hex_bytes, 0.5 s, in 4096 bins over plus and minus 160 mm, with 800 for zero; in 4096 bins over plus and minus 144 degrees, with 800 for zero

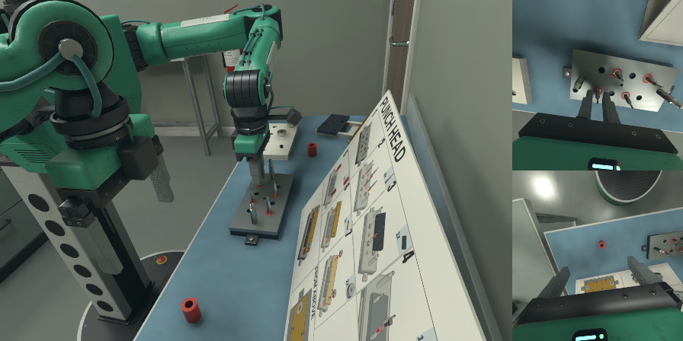R -173 241 286, 0 100 0, 26 0 97, 110. L -47 404 606, -1 100 0, -27 0 -96, 18. Base. Camera 454, -7 54 84, 99 13 0

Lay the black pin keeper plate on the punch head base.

8017FC8018008008000008F559058A8028008BC828800800800
